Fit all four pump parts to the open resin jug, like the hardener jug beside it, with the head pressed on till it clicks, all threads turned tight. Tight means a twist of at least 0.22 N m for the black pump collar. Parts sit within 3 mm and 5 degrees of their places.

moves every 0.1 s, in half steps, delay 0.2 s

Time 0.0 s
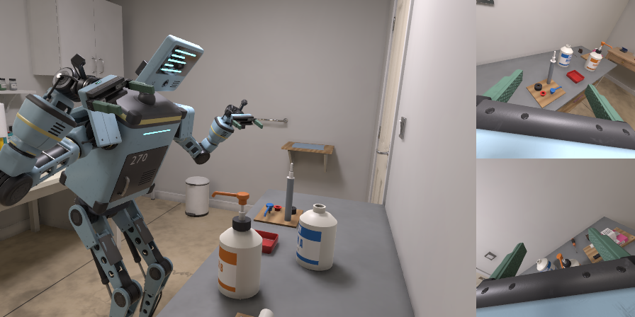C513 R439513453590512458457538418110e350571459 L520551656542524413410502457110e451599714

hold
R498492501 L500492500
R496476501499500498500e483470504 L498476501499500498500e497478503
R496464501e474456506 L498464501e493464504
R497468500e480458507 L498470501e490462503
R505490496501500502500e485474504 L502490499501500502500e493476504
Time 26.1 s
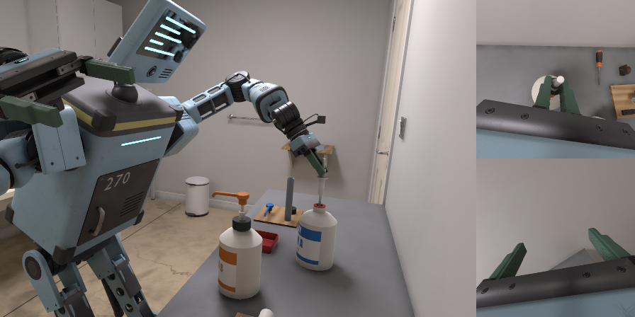C513 R457507350591512461459538417110e363562355 L568568494554576464444500417016e502503579

L500552500
L500550503
L500546503
L500536503
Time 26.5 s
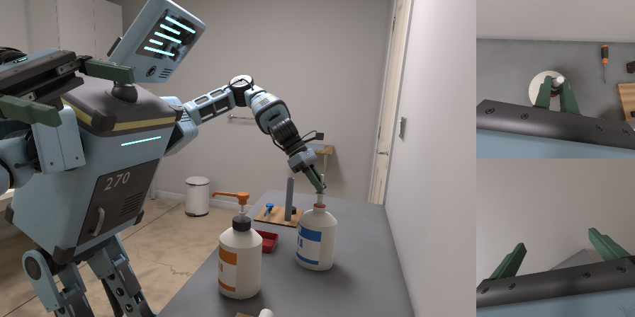C513 R457507350591512461459538417110e363562355 L568580494554576464444500417016e505507577

L498526501
L498518501
L500514503
L500508503
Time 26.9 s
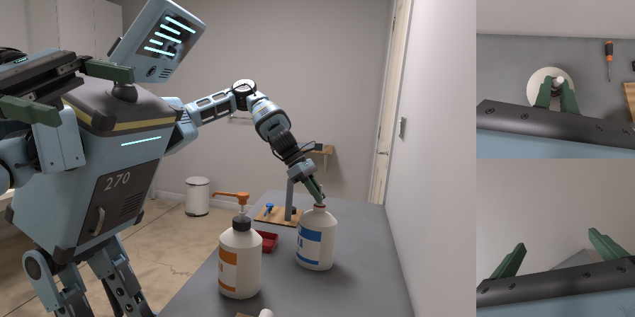C513 R457507350591512461459538417110e363562355 L568587494555575464444500417016e508511576

hold
hold
L500500500500500500500
hold
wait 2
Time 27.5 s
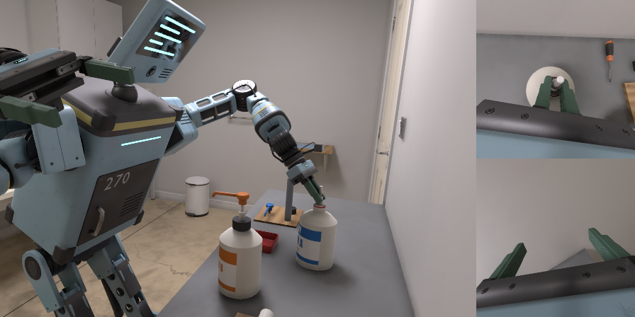C513 R457507350591512461459538417110e363562355 L568588494555575463444500417016e508512576

L501500502500500500524
hold
hold
L502500499
hold
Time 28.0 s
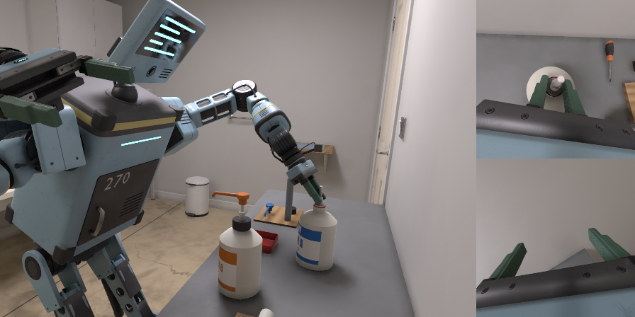C513 R457507350591512461459538417110e363562355 L568588494555575463444500417027e508512576

L494492502501500502500e498502510
L488480507e494506524
L483466511e488498529
L482456513
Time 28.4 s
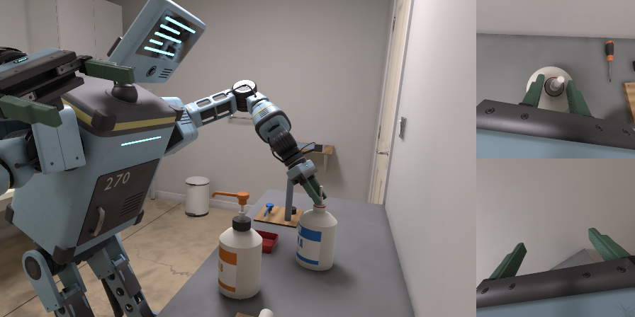C513 R457507350591512461459538417110e363562355 L568587494555576464444500417040e508512577

L482456515504498502500
L482466523508494504500
L485474544514488504500
L485480570518484506500
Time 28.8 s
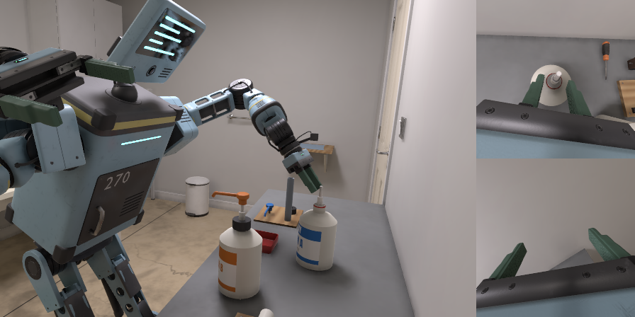C513 R457507350591512461459538417110e363562355 L565579496554576464444500417040e504510582

L485486591516478507500
L482492606512472505500
L482492609506470500500
L482490609500468497500
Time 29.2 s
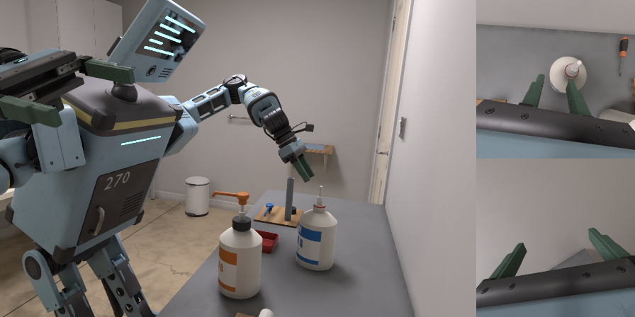C513 R457507350591512461459538417110e363562355 L561574511554582480455509411040e499506588

L483488611495466494500
L485488609492466491500
L486492608489464493500
L488496610487460497508
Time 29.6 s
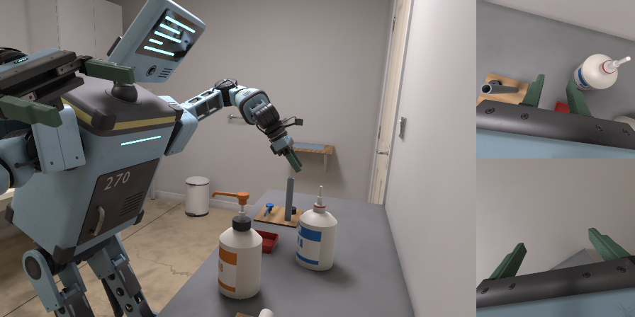C513 R457507350591512461459538417110e363562355 L557571536559581494478509403040e488512605

L490504610488458502500
L495512609487456506500
L502524608484454509500
L505534605480454507510
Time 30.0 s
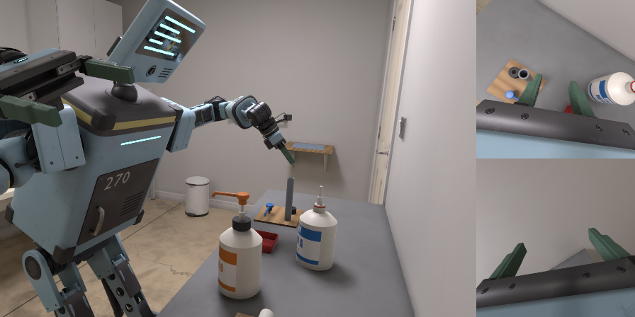C513 R457507350591512461460538417110e363562355 L554570560561579504506501400048e477533621

L510544602476454499500
L513552596475456492500
L516562591474458488500
L521568584471460488510
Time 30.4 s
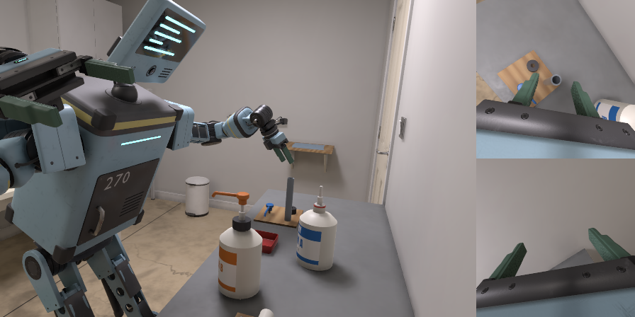C513 R457507350591512461459538417110e363562355 L555577582555583510539486409058e470561623

L522572570474462493500
L524574553477466501500
L526576531480470514500
L525578511483474527500
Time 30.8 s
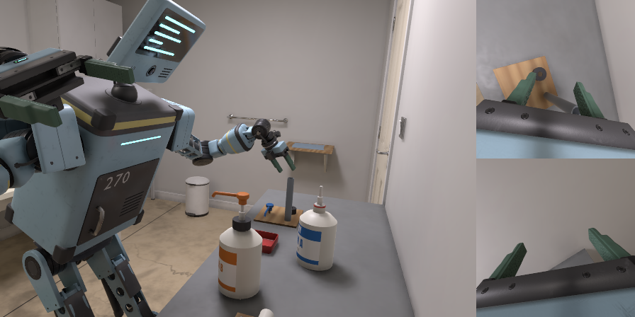C513 R457507350591512461459538417110e363562355 L559592600557581509561465429068e462581619

L520570496487480534500
L515562487491484539500
L511556485491486539500
L506554485488488542500
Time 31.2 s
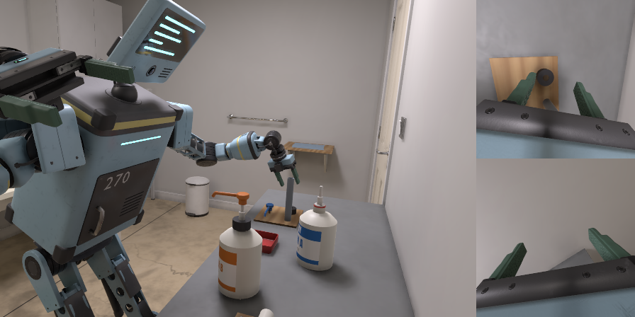C513 R457507350591512461459538417110e363562355 L564608603540591508579470447068e470579617

L503550482488492542500
L501534486490496532500
L498520491494498521500
L497508497
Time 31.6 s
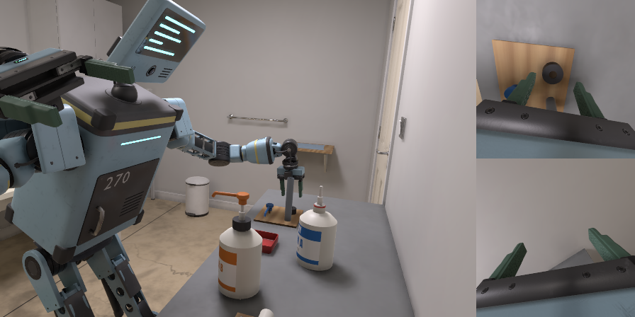C513 R457507350591512461459538417110e363562355 L565620600509600502590493457068e485577607

hold
hold
hold
L501512502
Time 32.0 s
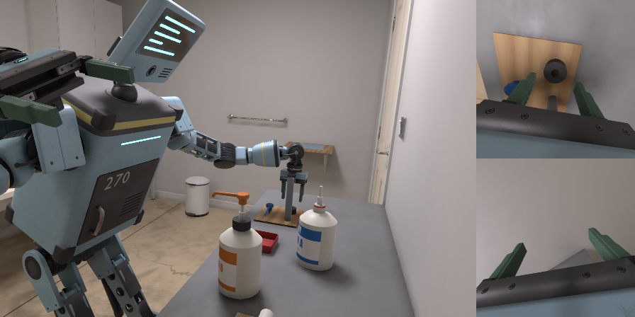C513 R457507350591512461459538417110e363562355 L565623599500600499591500458068e489578603

L500526503500498500500
L500538503502498499500
L500542503
L500538500
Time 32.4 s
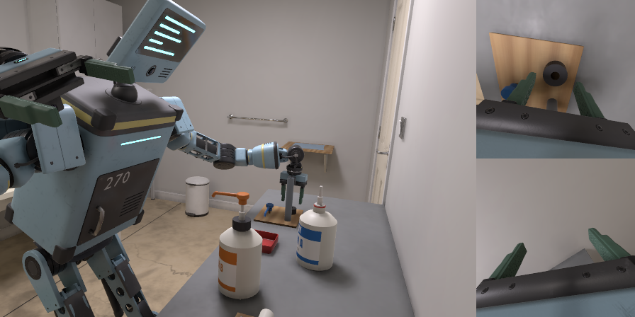C513 R457507350591512461459538417110e363562355 L565626599500600499591500458068e489579603

L500528500
L500520500
L500514500
hold
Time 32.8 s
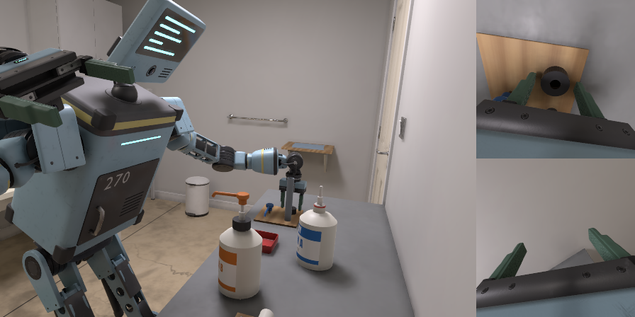C513 R457507350591512461459538417110e363562355 L565634599500600500591500459068e488581602

L500502500
hold
hold
L500500500501500502468
hold
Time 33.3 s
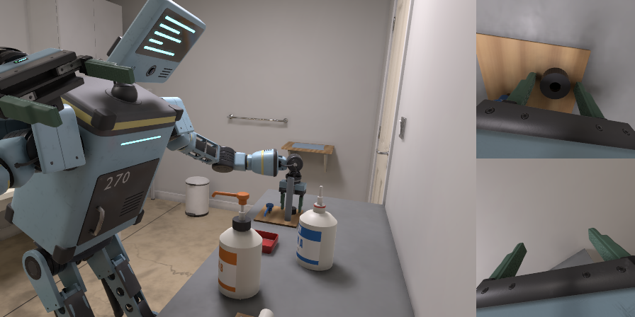C513 R457507350591512461459538417110e363562355 L565636599500600500591500459068e488582602

L500500500500500500500
hold
L500496500
L500486500
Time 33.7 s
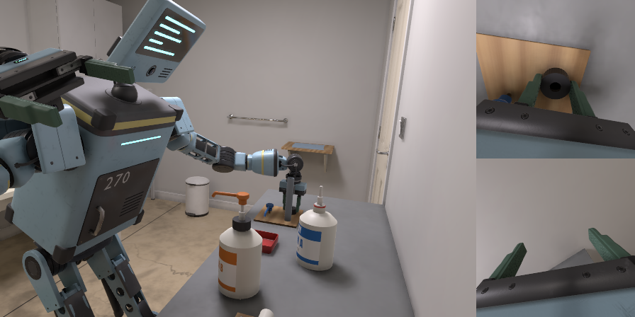C513 R457507350591512461459538417110e363562355 L565636599500600500591500459048e488582601

L502470499
L509450498500496500500
L519434495500492500500e522484489
L536422483500490500500
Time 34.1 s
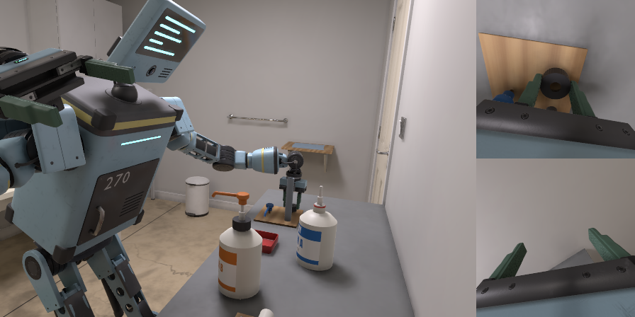C513 R457507350591512461459538417110e363562355 L566631599500600500591500459048e488581602

L545418470500490500500
L548420454501488502500
L545428439501488502500e554454452
L533436425500488500500e542456462
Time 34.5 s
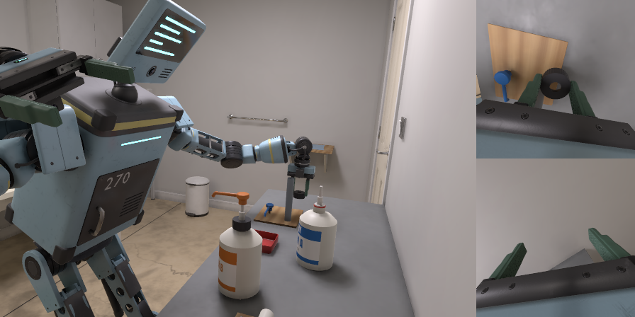C513 R457507350591512461459538417110e363562355 L573614594500600500594500466048e496575597

L520444415500486500500e531466469
L510454406500486500500e522474474
L500462401500488500500e519474479
L494462400499488498500e516472481
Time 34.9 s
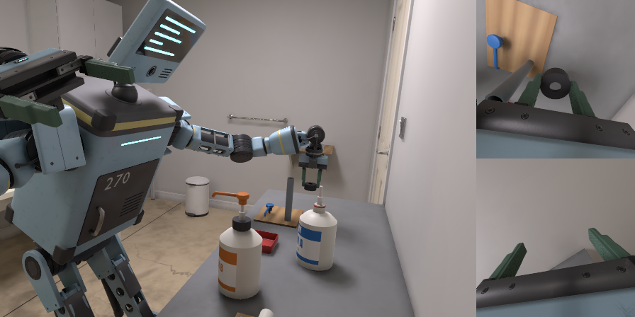C513 R457507350591512461459538417110e363562355 L580601577499600500597501476048e506566588

L489466400500488500500e516472479
L484468401498486501500e518470477
L484466401498486501500e517468473
L484462404499486498500e520460470
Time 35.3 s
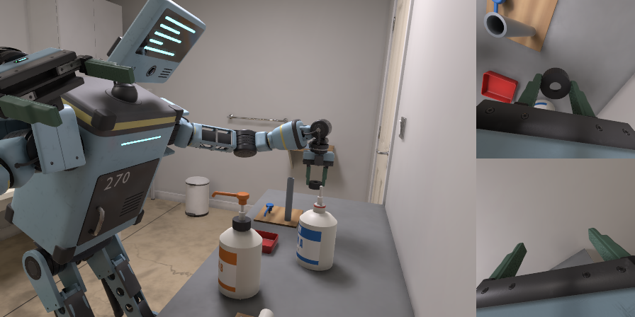C513 R457507350591512461459538417110e363562355 L579593558499600501599501484048e510560583

L483464402499486498500e519458466
L481462403500486500500e518452462
L483458405500486500500e518450453
L483456405499486498500e516454450
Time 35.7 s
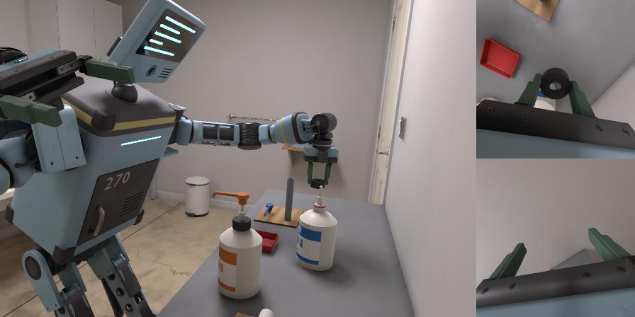C513 R457507350591512461459538417110e363562355 L575585533499600500600501496048e514552577

L482454408499486498500e513456444
L484454409500484500500e511458436
L483456412500484500500e507458434
L485470423500486500500e504464442
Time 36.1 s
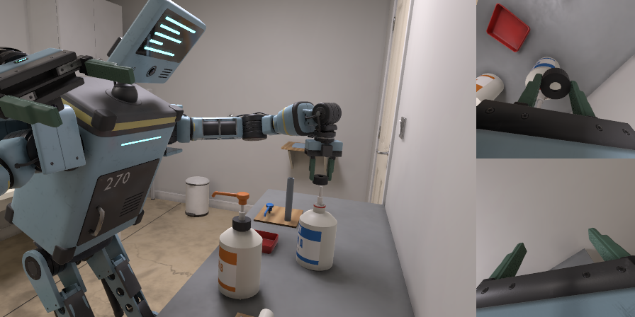C513 R457507350591512461459538417110e363562355 L571575512500600500600500507048e517542565

L489480441499488498500
L492498462499490498500
L496506480499494498500
L499508493
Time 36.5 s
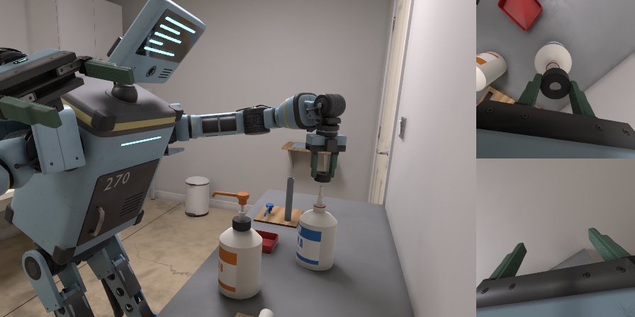C513 R457507350591512461459538417110e363562355 L568569497500600500598500518048e518534553

hold
hold
L498514501500500503500
L498528501
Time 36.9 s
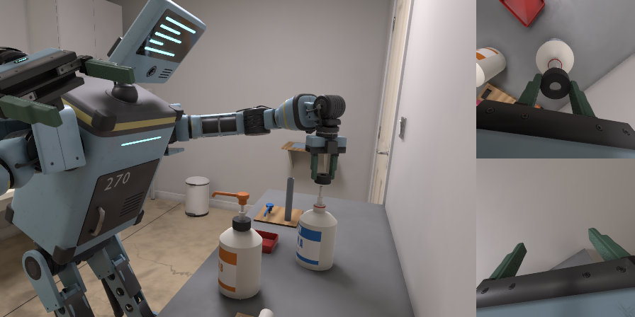C513 R457507350591512461459538417110e363562355 L568570495500600500598500520048e518535551

L500542503
L501550502
L500550500
L500540500
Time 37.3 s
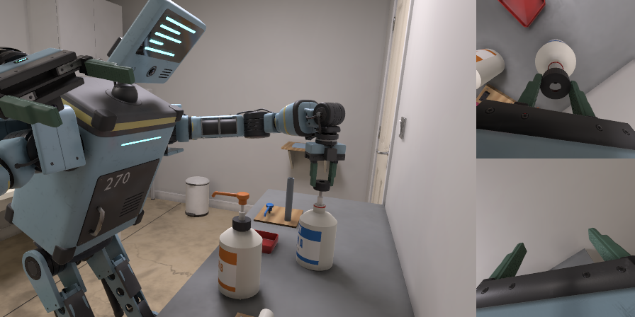C513 R457507350591512461459538417110e363562355 L567577496499600500598501520048e519537552

L500532500
L500526500
L500526500
L500524500
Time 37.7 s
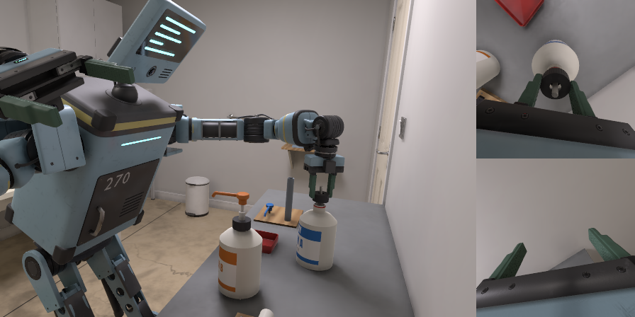C513 R457507350591512461459538417110e363562355 L567585496499600500598501520048e519542553

L500522500
L500520500
L500514500
L500506500
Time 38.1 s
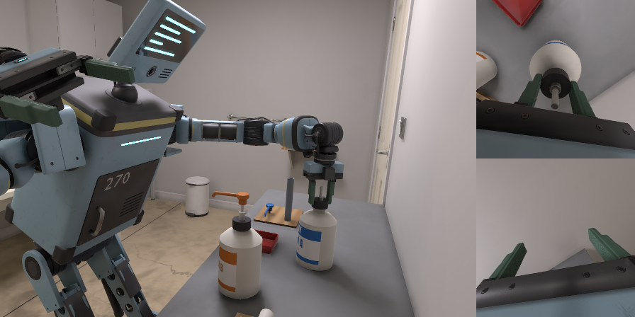C513 R457507350591512461459538417110e363562355 L567590496499600500598501520048e519545554

hold
hold
L500506500498522501500
L500506500498548501500
L500506500498574501500
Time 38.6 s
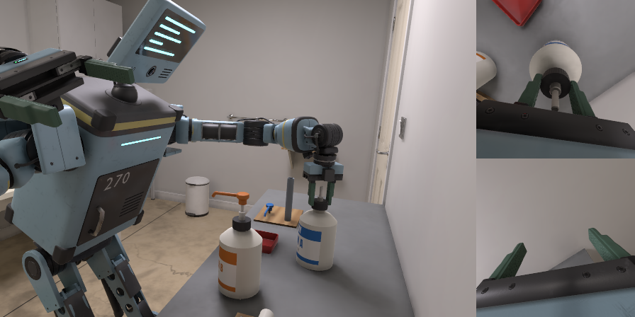C513 R457507350591512461459538417110e363562355 L567591496499600500598501518047e519545554

L500506500498596501500
L500506500498604501500
L500506500500606503500
L500506500500606503500
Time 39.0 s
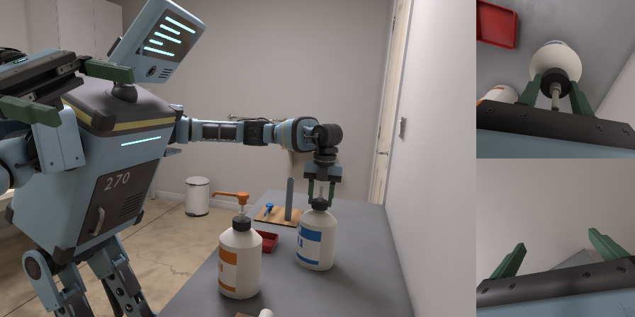C513 R457507350591512461459538417110e363562355 L568591496499600500595500468047e519545554

L499506498500606503500
L499506498500608503500
L499506498500608503500
L500506500500606503500
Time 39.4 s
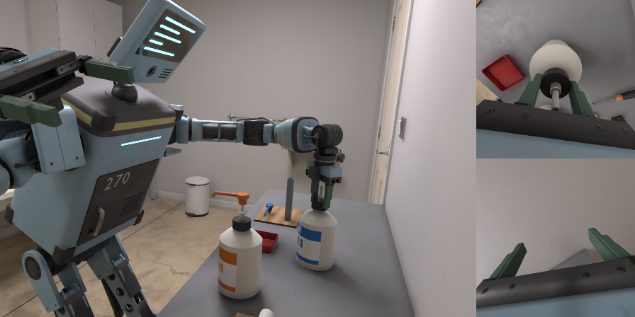C513 R457507350591512461459538417110e363562355 L568591495500600500544500410047e519545554

L498508501501606502500
L498508501501606502500
L498508501501608502500
L498508501501608502500
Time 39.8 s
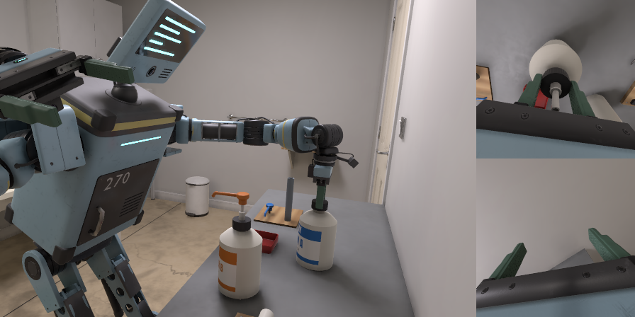C513 R457507350591512461459538417110e363562355 L568591495500600500457499410047e519545554

L498508501501606502500
L498508501501606502500
L498508501501606502500
L498508501501608502500
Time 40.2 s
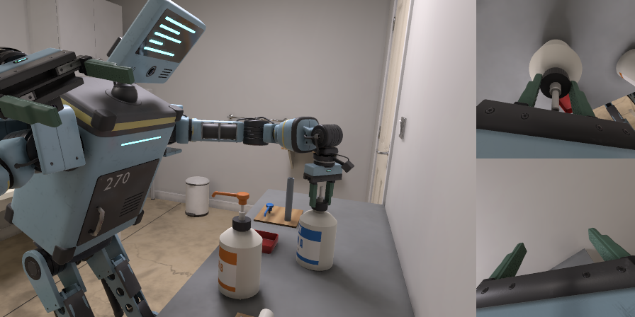C513 R457507350591512461459538417110e363562355 L568591495500600500405500468047e519545554

L498508501501608502500
L498508501501606502500
L500508503501606502500
L500508503501606502500
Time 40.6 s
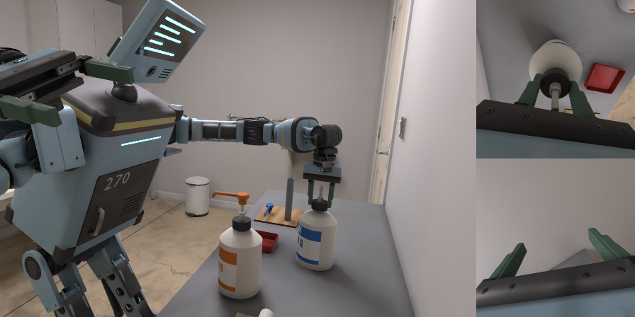C513 R457507350591512461459538417110e363562355 L567591495500600500411500546047e519544554

L500508503501608502500
L500508503501608502500
L501508502501606502500
L501508502501606502500
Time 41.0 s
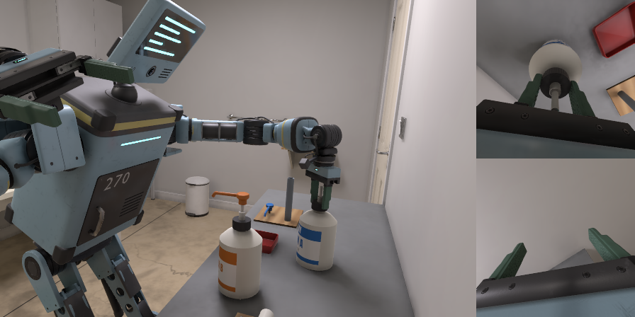C513 R457507350591512461459538417110e363562355 L567592495500600499462501592047e519544555

L501508502501602502500
L501508502501576502500
L500508500501546502500
L500508500501522502500e500494497
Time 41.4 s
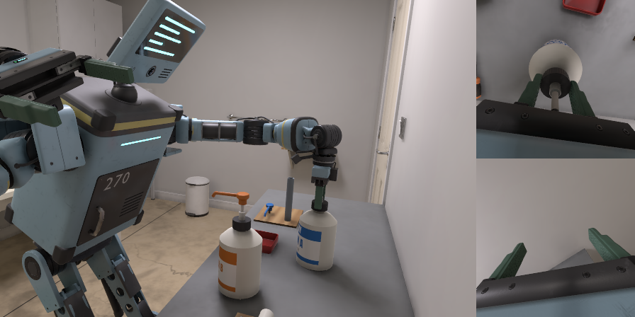C513 R457507350591512461459538417110e363562355 L567592495500600499538501592047e519544555

hold
hold
hold
L502500499500500500500
